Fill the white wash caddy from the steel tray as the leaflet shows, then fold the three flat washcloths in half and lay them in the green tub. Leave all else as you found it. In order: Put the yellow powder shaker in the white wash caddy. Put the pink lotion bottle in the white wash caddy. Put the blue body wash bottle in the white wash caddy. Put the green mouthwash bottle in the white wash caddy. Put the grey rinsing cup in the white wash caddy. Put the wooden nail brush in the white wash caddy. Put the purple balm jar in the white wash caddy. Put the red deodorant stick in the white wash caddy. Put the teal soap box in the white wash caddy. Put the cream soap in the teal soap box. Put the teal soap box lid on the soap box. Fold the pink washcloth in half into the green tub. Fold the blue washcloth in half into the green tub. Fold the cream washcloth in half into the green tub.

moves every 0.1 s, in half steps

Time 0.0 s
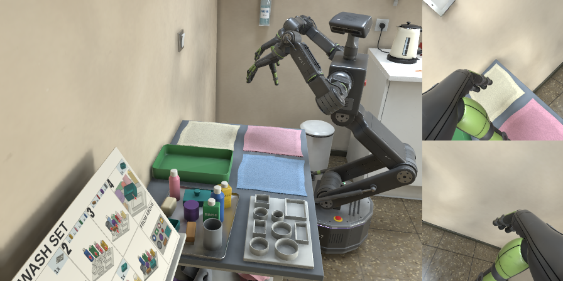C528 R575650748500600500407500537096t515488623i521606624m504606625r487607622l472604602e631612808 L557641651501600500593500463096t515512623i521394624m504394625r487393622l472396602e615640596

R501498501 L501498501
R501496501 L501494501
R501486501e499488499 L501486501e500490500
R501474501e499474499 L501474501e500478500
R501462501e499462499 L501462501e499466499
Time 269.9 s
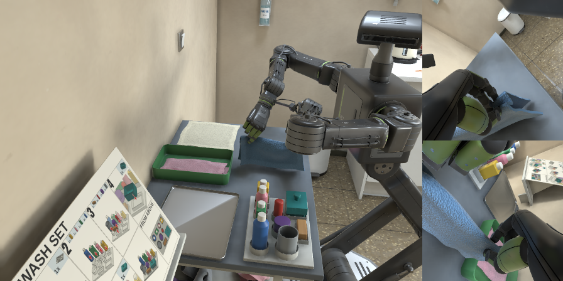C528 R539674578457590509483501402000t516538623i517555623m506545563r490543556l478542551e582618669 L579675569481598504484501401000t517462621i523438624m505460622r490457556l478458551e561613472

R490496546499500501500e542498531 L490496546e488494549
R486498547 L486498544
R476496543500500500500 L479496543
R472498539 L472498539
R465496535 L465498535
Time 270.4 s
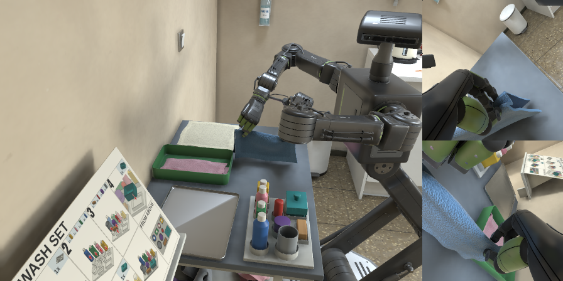C528 R534674590457590508483500401000t516538623i517555623m506545563r490543556l478542551e592618675 L574675581481598504484501401000t517462621i523438624m505460622r490457556l478458551e558613484

R460498534 L462498533
R460498534 L460496534
R462498533 L459496533
R459498530 L459498530
R457498526 L457498526
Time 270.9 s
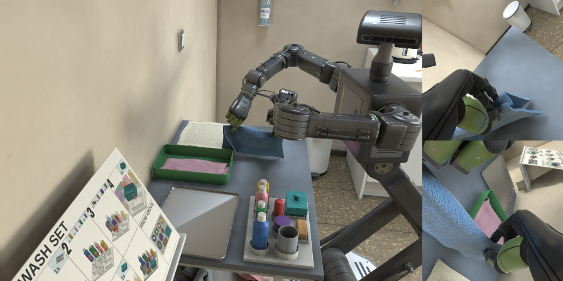C528 R522674599457590508483501401000t516538623i517555623m506545563r490543556l478542551e593619676 L562675590481598504483501401000t517462621i523438624m505460622r490457556l478458551e557614491

R454498520 L454498520
R452498516 L452498516
R451498512e474496484 L451498512
R451498509e471496481 L449498510
R448498509e471498481 L448498509
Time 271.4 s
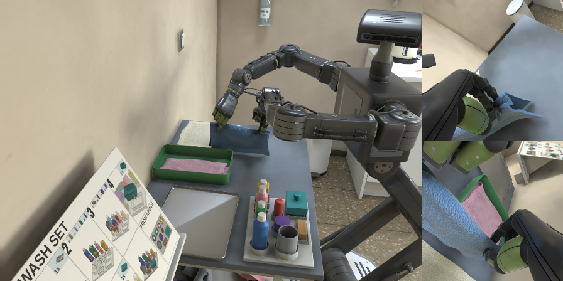C528 R509674604457590508483501401000t516538623i517555623m506545563r490543556l478542551e587618673 L548675595481598504484501401000t517462621i523438624m505460622r490457556l478458551e556617495

R451502509 L448500509
R451498509500502503500 L448498509
R451500509 L449500510
R451498509 L449498510
R449498508 L448498509
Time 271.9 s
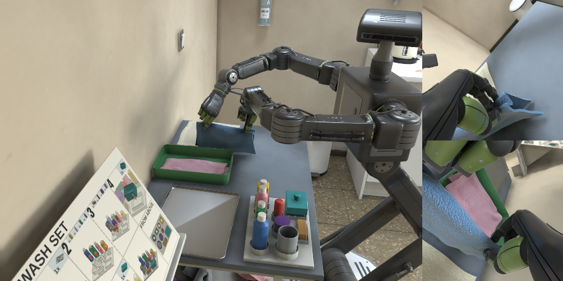C528 R496675607457590508482500402000t516538623i517555623m506545563r490543556l478542551e580620667 L535675598481598504483501401000t517462621i523438624m505460622r490457556l478458551e556622500

R449498508 L448500509
R449498508 L448498509
R451500506 L449500505
R452504502e465506465 L449502502
R453506495 L452506496
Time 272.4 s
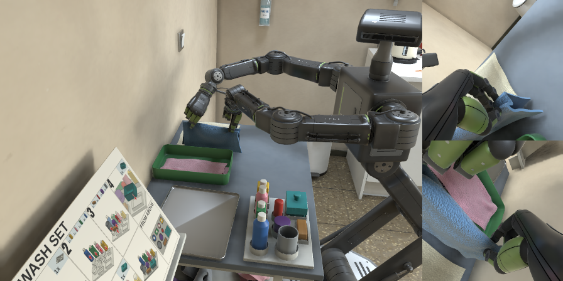C528 R481676609457590508482500402000t516538623i517555623m506545563r490543556l478542551e571622659 L519676600481598504483501401000t517462621i523438624m505460622r490457556l478458551e557626509

R456508489501500501500 L457508487
R465512479 L464512477
R473514467 L472514469
R481514458 L481516458
R490516452 L488516451
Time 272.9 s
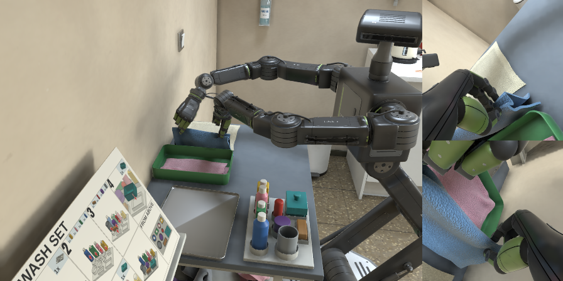C528 R471680603457590508483501402000t516538623i517555623m506545563r490543556l478542551e563626649 L510680594481598504483501401000t517462621i523438624m505460622r490457556l478458551e558630509

R492516449 L492518449
R495518449 L495518449
R495518452e479506464 L495518452
R495516455 L495516455
R496512461 L496514461
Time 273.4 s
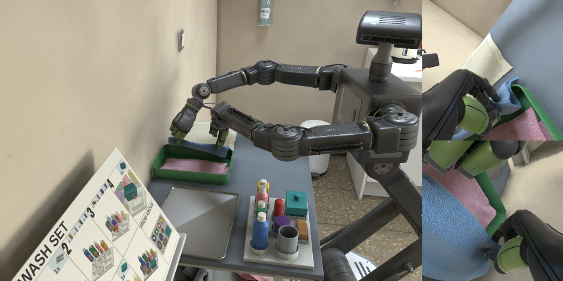C528 R468686590457590508482501402000t516538623i517555623m506545563r490543556l478542551e558627640 L508686581481598504483501401000t517461621i523438624m505460622r490457556l478458551e557635498

R499508466i501489496 L497508468
R500508476 L500508476
R501504484t501512496 L501504482
R501500490t501513496 L501502490
Ri502489496
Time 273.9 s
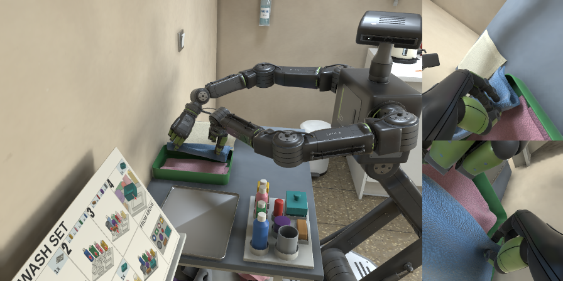C528 R468688585457590508482501402000t516537623i516554624m506545563r490543556l478542551e557629636 L507688575481598504483501401000t517461621i523439624m505460622r490457556l478458551e557636494

hold
Rt501513495i502488495
hold
Rt501514495
L503496497
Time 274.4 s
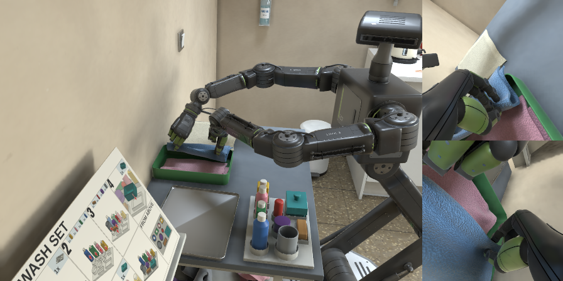C528 R467688584456590508482500402000t516538623i516555624m506545563r490543556l478542551e557629636 L507688575481598504483501401000t517461621i523439624m505460622r490457556l478458551e557637494

R504496498
L503496497
hold
hold
R504498496 L503498494
R503500491 L503500491
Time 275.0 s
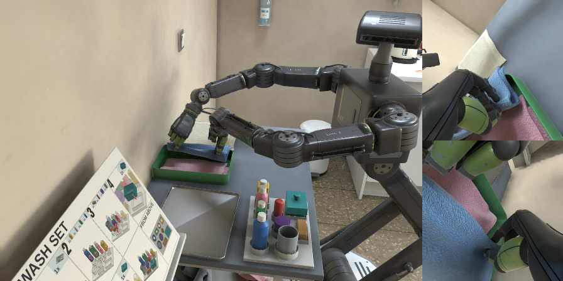C528 R468688584456590508482500402000t516538623i516555624m506545563r490543556l478542551e557629637 L507688575481598504483501401000t517461621i523439624m505460622r490457556l478458551e557636493

R502500486 L501500487
R502500483 L501500484
R502500480 L501502479
R502502477 L500504476
R502504474 L499504475
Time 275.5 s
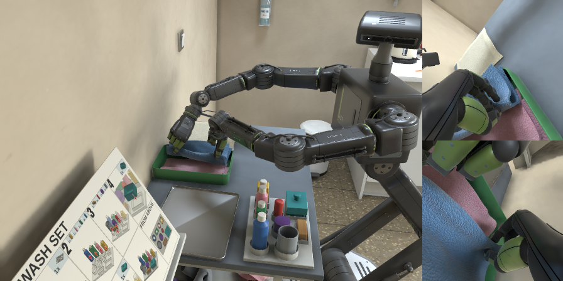C528 R467689579457590508482500402000t516538623i516555624m506545563r490543556l478542551e556629634 L506689570481598504483501401000t517461621i523439624m505460622r490457556l478458551e558637490

R500504473 L499504475
R499502475 L500502476
R500502476 L499502475e504496481
R500504476 L499504475
R500504476 L499504475
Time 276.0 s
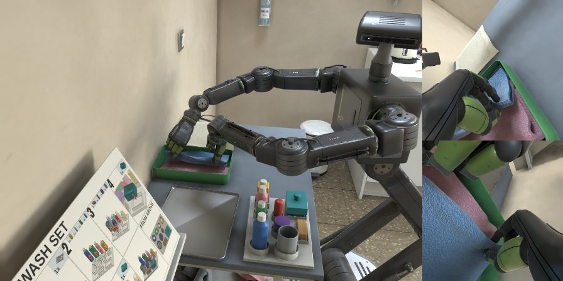C528 R467691573457590508482501402000t516538623i516555624m506545563r490543556l478542551e554630629 L505691563481598504483501401000t517461621i523439624m505460622r490457556l478458551e558638485

R500504476 L500506476
R500506476e495500473 L499506477t498504504i501500502m501494504r500503510l501503509
R500508476 L499508477t498503504
R500506476 L499508477t498501503i501502501
R501508482 L499508480t498496501i500505500m500497501
